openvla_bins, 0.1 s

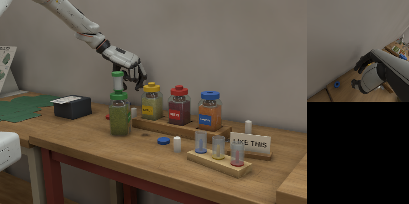R -95 -69 1496, 12 88 45, 99 -6 -15, 34, tips 21 38 176, 33 94 178, 9 94 178, -14 57 93, -30 55 84. Base. Camera 393, -3 -97 -24

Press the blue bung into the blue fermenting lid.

123 133 139 132 141 131 64 128 128 128 128 128 128 128 128 128 128 128 128 128 128 128 128 128 128
